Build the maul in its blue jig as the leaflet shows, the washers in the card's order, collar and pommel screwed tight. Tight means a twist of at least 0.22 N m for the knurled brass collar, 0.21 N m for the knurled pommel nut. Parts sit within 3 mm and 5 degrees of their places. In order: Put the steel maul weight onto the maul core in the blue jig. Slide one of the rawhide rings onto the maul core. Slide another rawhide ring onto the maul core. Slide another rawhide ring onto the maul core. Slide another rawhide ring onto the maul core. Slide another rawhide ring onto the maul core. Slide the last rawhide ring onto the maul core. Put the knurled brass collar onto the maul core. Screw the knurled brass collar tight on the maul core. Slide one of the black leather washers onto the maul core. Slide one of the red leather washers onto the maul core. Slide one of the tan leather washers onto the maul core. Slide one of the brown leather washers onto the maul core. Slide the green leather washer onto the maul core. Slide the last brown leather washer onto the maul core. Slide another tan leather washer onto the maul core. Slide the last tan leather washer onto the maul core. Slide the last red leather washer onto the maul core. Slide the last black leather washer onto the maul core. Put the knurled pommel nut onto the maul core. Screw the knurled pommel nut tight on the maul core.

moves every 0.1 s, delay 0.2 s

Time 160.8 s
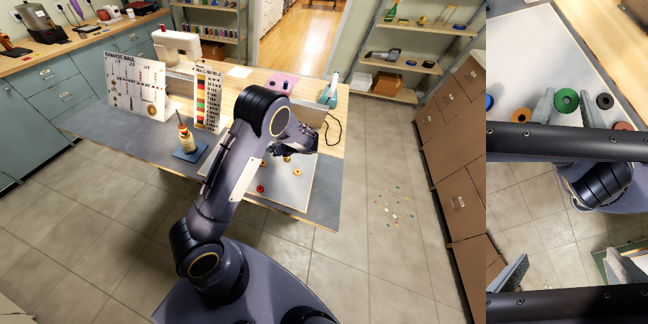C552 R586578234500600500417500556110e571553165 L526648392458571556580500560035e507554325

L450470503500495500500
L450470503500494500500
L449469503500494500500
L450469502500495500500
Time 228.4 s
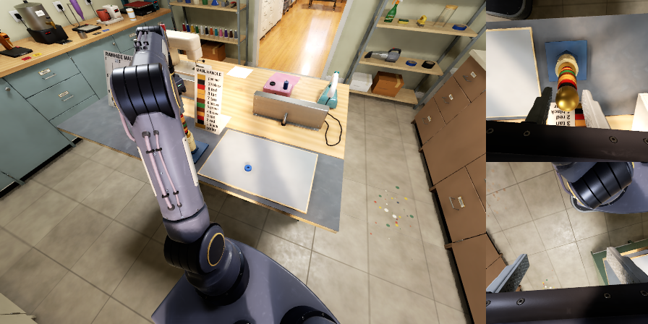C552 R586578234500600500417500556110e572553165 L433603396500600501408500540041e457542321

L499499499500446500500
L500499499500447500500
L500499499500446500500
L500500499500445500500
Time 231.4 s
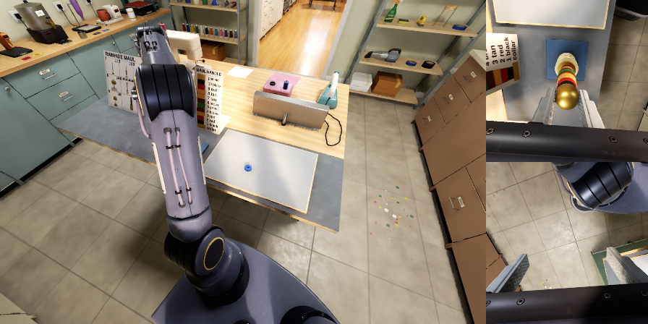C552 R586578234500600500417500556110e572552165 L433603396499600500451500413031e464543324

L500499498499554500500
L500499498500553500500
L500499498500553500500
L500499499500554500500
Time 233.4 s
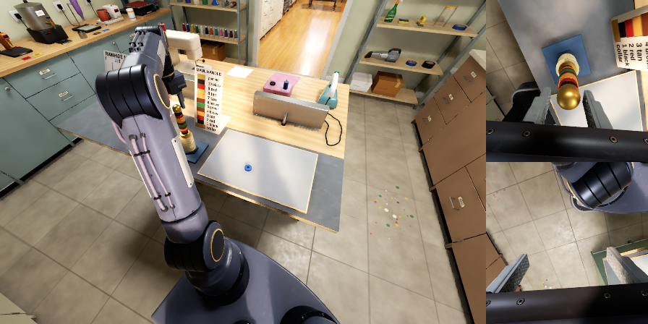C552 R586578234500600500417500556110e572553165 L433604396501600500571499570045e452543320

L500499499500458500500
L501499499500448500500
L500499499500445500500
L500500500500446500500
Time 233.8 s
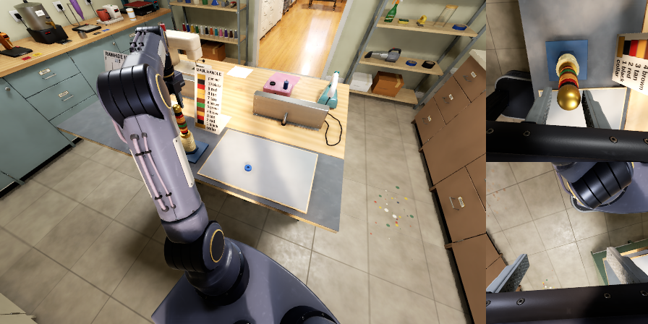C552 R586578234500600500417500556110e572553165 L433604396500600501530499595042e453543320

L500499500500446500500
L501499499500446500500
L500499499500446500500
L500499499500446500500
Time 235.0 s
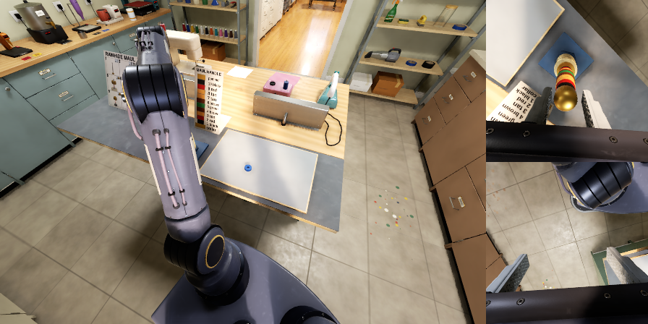C552 R586578234500600500417500556110e572553165 L433604396499600500406499465042e460543322

L500499499500446500500
L500499499500446500500
L500499499500446500500e512502505
L500500499500447500500
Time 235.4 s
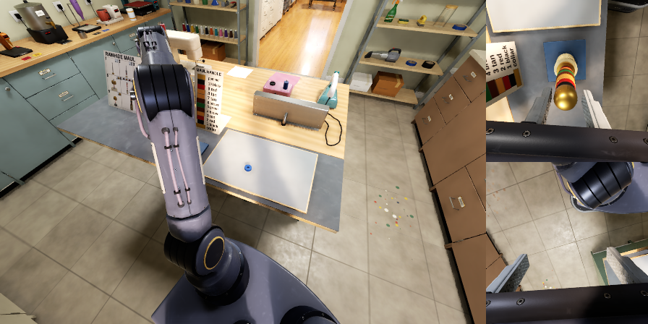C552 R586578234500600500417500556110e572553165 L433604396499600499459499409042e463543324

L500500499500446500500
L500500499500446500500
L500499499501449500500
L500499499500467500500
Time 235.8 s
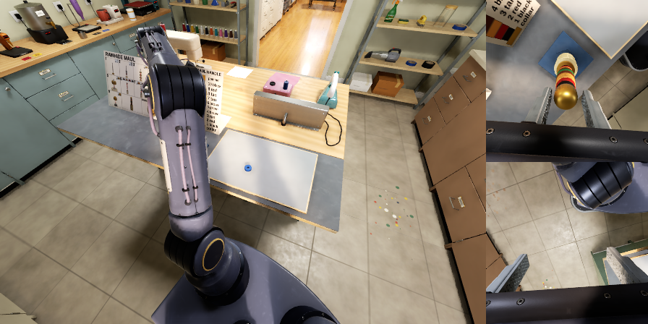C552 R586578234500600500417500556110e572553165 L433604396500600499533499406042e468545326

L500499499500487500500
hold
L499499499500500500460
L499499499500500500460
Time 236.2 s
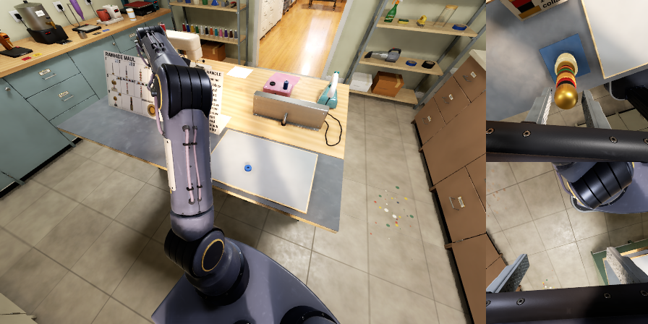C552 R586578234500600500417500556110e572553165 L434604396500600499567499426042e470545327

L500500499500500500460
hold
hold
L500499499500500500469
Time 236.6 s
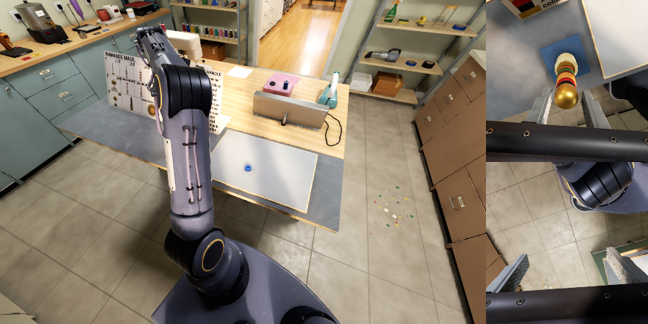C552 R586578234500600500417500556110e572553165 L434604396500600499567499426034e470545327

hold
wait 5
L500499498501522500500
L500499498501543500500
L500499499500553500500
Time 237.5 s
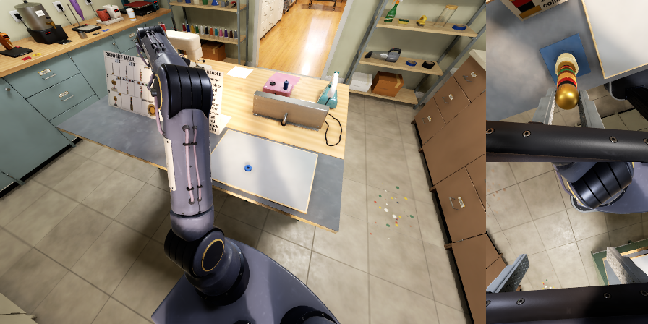C552 R586578234500600500417500556110e572553165 L433604396500600499567499426031e470546327

L500499499500554500500
L500499499500555500500e492499497
L500499499500554500500
L500499499500554500500
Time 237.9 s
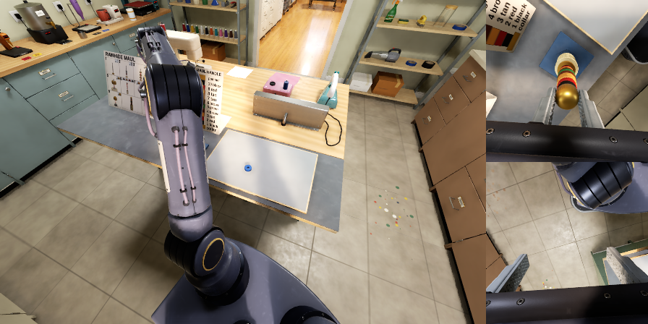C552 R586578234500600500417500556110e572553165 L433604396499600500505500400031e466544325

L500499498500554499500
L500499498500555499500
L500499499500554500500
L500499499500554500500
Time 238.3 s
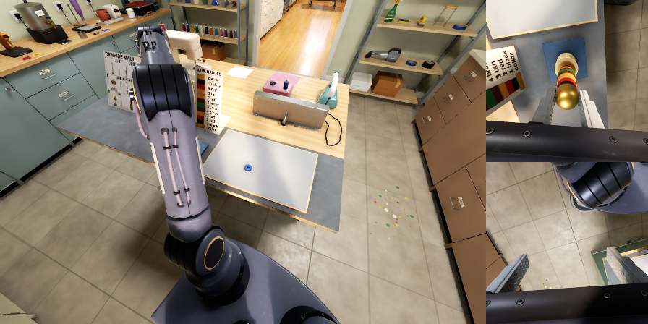C552 R586578234500600500417500556110e572553165 L433604396499600500434500425031e463543323

L500499499500554500500
L500499498500555500500
L500499498499555500500
L500499498499554499500
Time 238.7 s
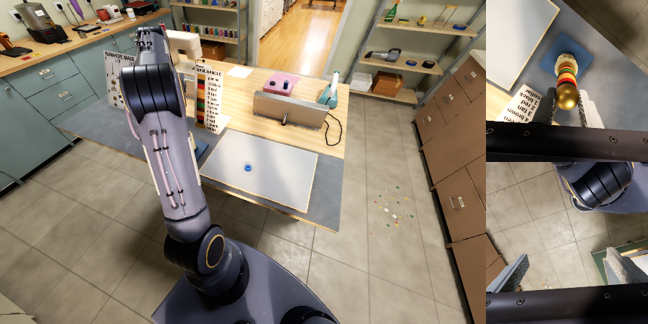C552 R586578234500600500417500556110e572553165 L433604396499600501400499502031e458542321

L500499499499554499500
L500499498500555500500
L500499498500555500500
L500499498500554500500
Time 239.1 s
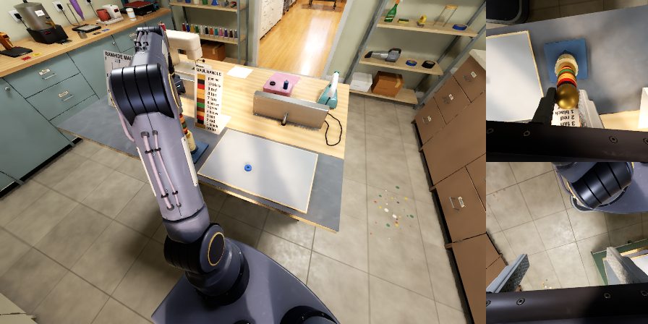C552 R586578234500600500417500556110e572553165 L433604396500600500423499564031e456543321

L500499498499555500500
L500499498499555500500e498501501
L500499498499555500500
L500499499499553500500
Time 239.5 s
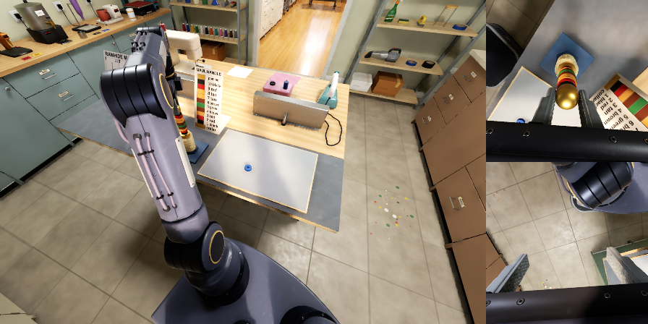C552 R586578234500600500417500556110e572553165 L433604396500600501491499600031e453542319

L500499498499551500514
L499499498499533500511
L499499498500513500500
hold
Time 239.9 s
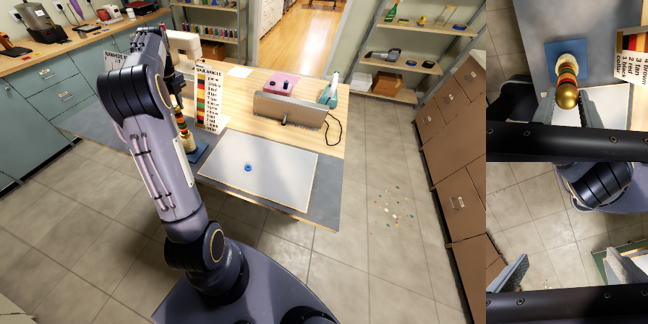C552 R586578234500600500417500556110e572553165 L434604396500600500562500578031e452543320

hold
hold
L501500500500496500500
L501500500500478500500
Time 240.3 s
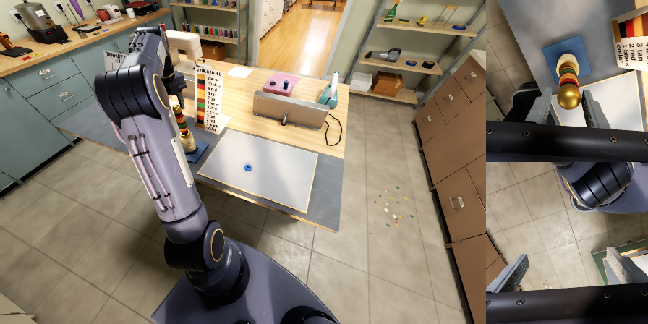C552 R586578234500600500417500556110e572553165 L433604396500600500571500570042e452543319

L500499499500459500500
L500499499500449500500
L500499499500446500500
L500500499500446500500
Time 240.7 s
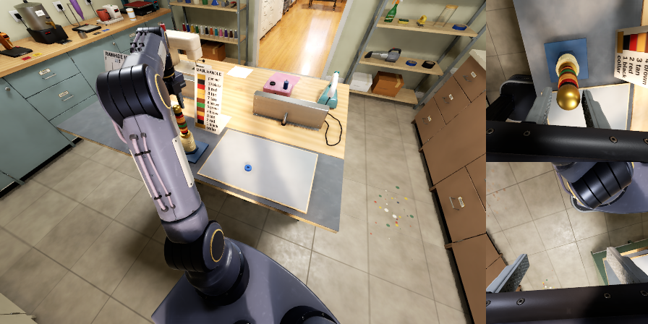C552 R586578234500600500417500556110e572553165 L433604396500600500548500588042e452543320

L500499499500446500500
L500499499500447500500
L500499499500446500500
L500499499500445500500
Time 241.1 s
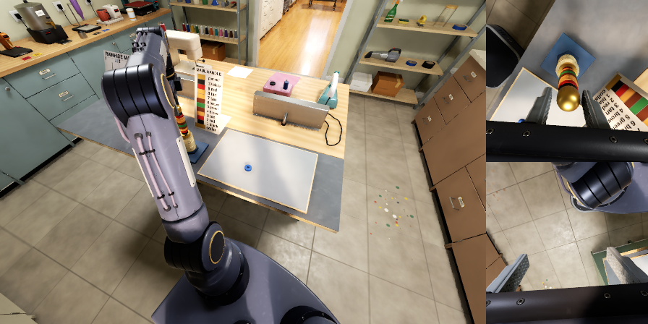C552 R586578234500600500417500556110e572553165 L433604396500600500473500596042e454543320

L500499499500445500500e510500503
L500499500500447500500
L500500499500446500500
L500500499500445500500
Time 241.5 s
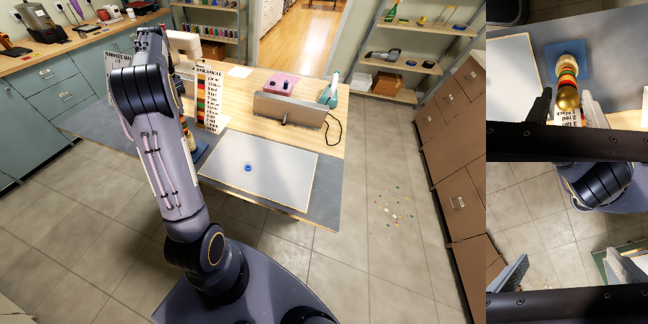C552 R586578234500600500417500556110e572553165 L433604396500600500414500550042e457543321

L500499499500445500500
L500499499500446500500
L499499499500446500500
L500500499500446500500
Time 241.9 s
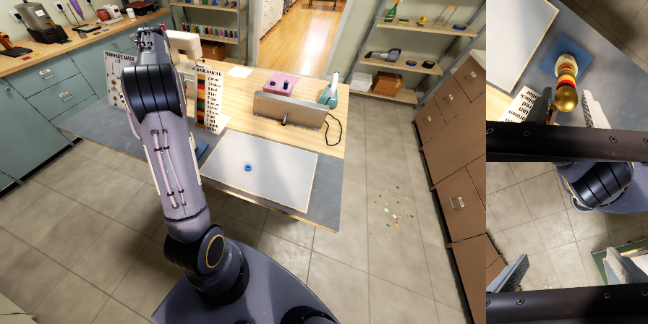C552 R586578234500600500417500556110e572553165 L433604396500600500403500475042e460543322

L500499499500446500500
L500499499500447500500
L499499499500446500500e512502505
L500500499500445500500
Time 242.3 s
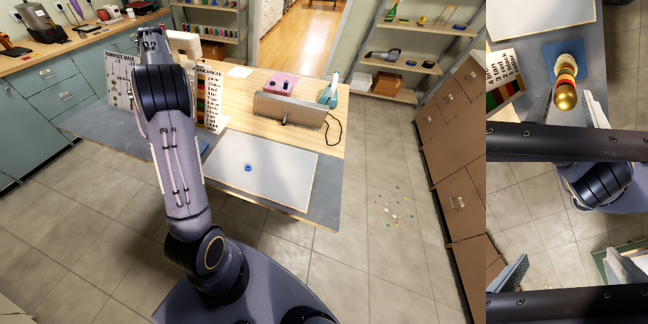C552 R586578234500600500417500556110e572553165 L434604396500600500448499415042e463543324

L500500499500447500500
L500500499500447500500
L500499499500449500500
L500499499500468500500
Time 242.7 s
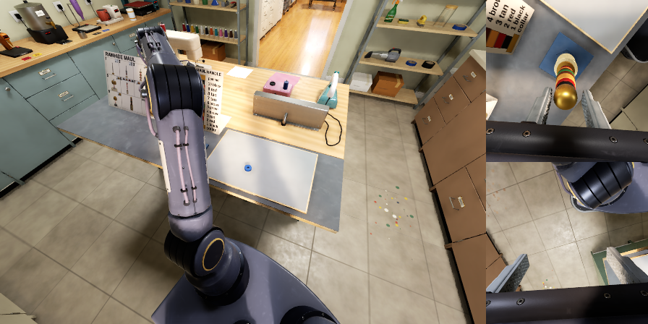C552 R586578234500600500417500556110e572553165 L433604396500600499531499405042e468545326

L500499499500488500500
hold
L500499499500500500460
L500499499500500500460
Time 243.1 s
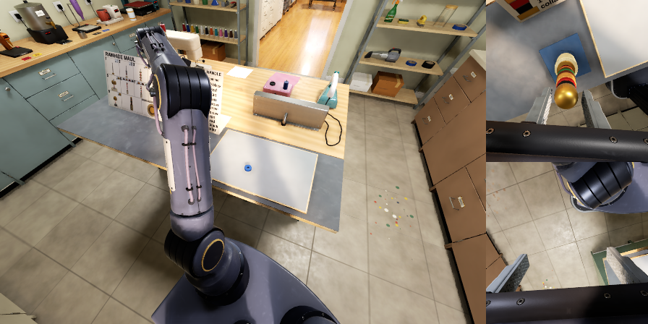C552 R586578234500600500417500556110e572553165 L433604396500600499565499424042e470545327

L499499499500500500460
L499500499500500500460
L500500499
hold
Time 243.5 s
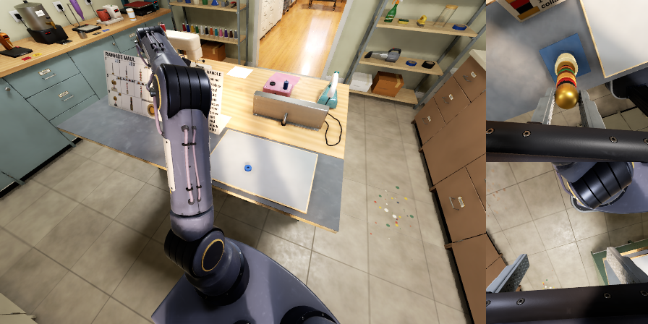C552 R586578234500600500417500556110e572553165 L433604396500600499565499424031e470545327

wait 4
L500500499500522500500
L500500499501543500500
L500500499501554500500
L500500499500554500500
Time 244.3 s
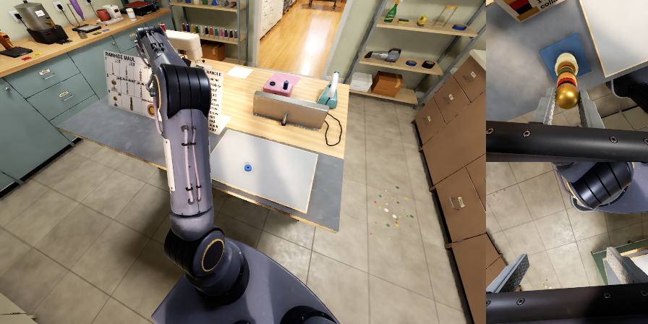C552 R586578234500600500417500556110e572553165 L433604396500600499557499418031e469545327

L500500499500554500500
L500500499500554500500
L500500498500553500500e494499497
L500500498499553499500
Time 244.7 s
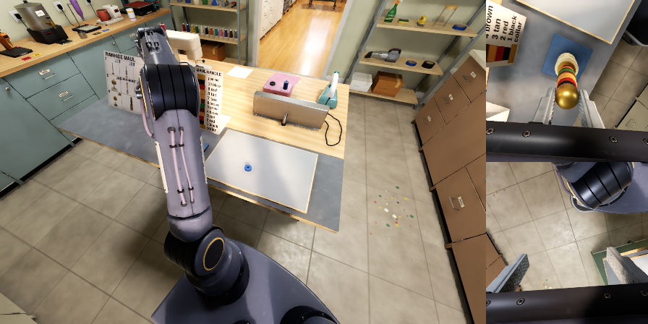C552 R586578234500600500417500556110e572553165 L433604396499600500483500401031e465544324

L500500498499554500500
L500500499500555500500
L500500499500555500500
L500500499500554500500
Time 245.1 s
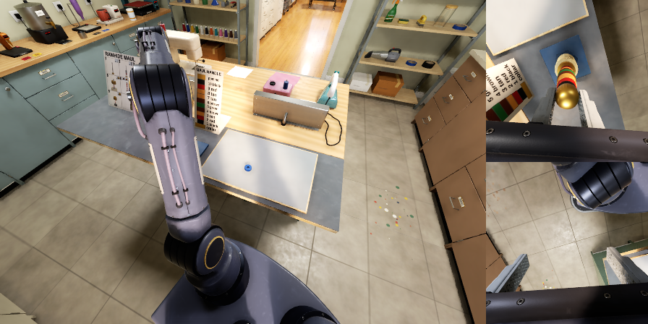C552 R586578234500600500417500556110e572553165 L433604396499600500420499440031e462543323

L500500499500553500500
L499500499500554499500
L499500499500554499500
L500500498500555500500
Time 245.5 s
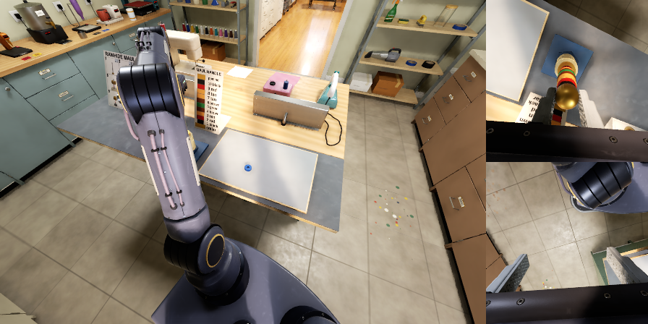C552 R586578234500600500417500556110e572553165 L433604396499600501401499514031e458542321

L501500498500554500500
L500500498499554500500
L499500499499555500500
L499500498500553500500
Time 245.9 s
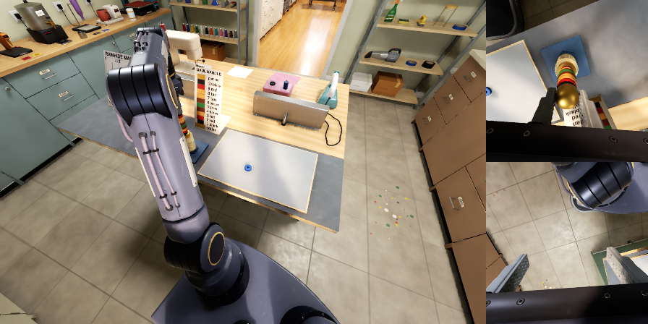C552 R586578234500600500417500556110e572553165 L433604396500600501438499579031e455542320

L500500498500553500500
L500500499500554500500
L500500499499554500500
L499500499499550500515
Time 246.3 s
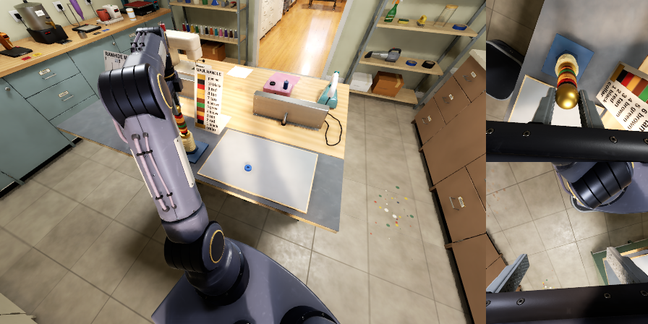C552 R586578234500600500417500556110e572553165 L433604396500600501511499599031e453543319

L499500499500532500511
hold
L500499499500502500500
L501499499500497500500
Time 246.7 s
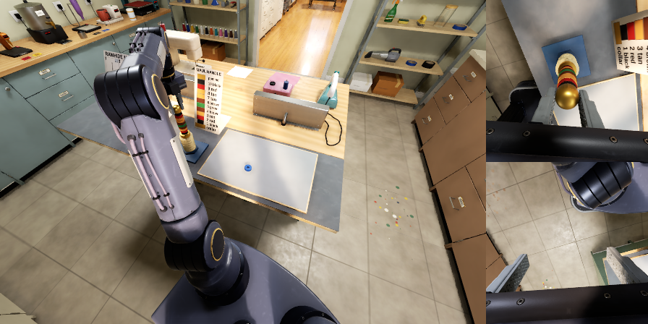C552 R586578234500600500417500556110e572553165 L433604396500600500570500572038e451543320

L501499499500479500500
L500499499500459500500e507498501
L500499499500448500500
L500499499500447500500
